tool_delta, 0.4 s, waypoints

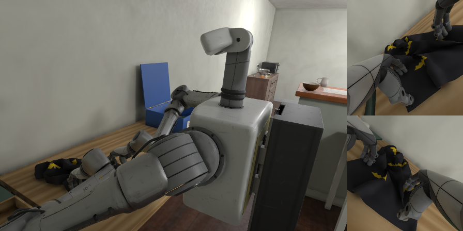R -228 606 972, -12 99 7, -86 -14 49, 68, tips 12 9 134, 25 93 136, 6 93 135, -11 94 131. L -332 628 829, -4 100 4, 78 5 -63, 70, tips 11 -7 134, 25 -93 135, 7 -93 135, -11 -94 132. Base. Camera 1426, 2 31 95, 100 -7 0

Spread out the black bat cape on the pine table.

R501496516492499504501t500500500i500500500m500500500r500500500 L500500502496500496501t500500499i500500500m500500500r500500500 B500500500
